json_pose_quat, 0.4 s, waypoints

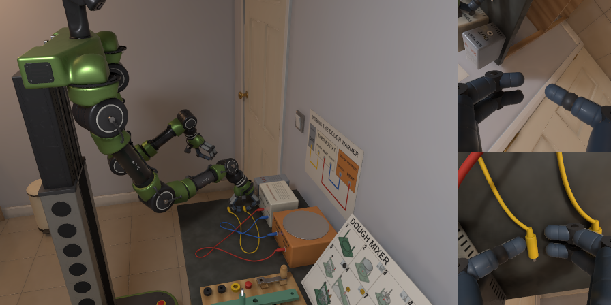R 569 27 859, 1 0 -100, -99 16 -1, 20, tips 0 -18 128, 12 19 130, -12 19 130. L 470 273 1007, 59 -26 -76, -41 72 -56, 23, tips 0 20 129, 12 -20 131, -12 -20 130. Base. Camera 239 -1242 1808, 18 87 -45, 98 -21 -1
{"right": {"position": [0.569, 0.027, 0.859], "rotation": [0.002, -0.649, 0.761, -0.004], "gripper": 0.020, "thumb": [0.000, -0.018, 0.128], "index": [0.012, 0.019, 0.130], "middle": [-0.012, 0.019, 0.130]}, "left": {"position": [0.470, 0.273, 1.007], "rotation": [0.257, -0.295, 0.891, -0.228], "gripper": 0.023, "thumb": [0.000, 0.020, 0.129], "index": [0.012, -0.020, 0.131], "middle": [-0.012, -0.020, 0.130]}, "base": [0.000, 0.000, 0.000]}

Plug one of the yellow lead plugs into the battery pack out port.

{"right": {"position": [0.567, 0.026, 0.852], "rotation": [-0.001, -0.649, 0.761, 0.000], "gripper": 0.019, "thumb": [0.000, -0.016, 0.130], "index": [0.012, 0.014, 0.130], "middle": [-0.012, 0.014, 0.130]}, "left": {"position": [0.471, 0.273, 1.006], "thumb": [0.000, 0.021, 0.129], "index": [0.012, -0.020, 0.130]}}
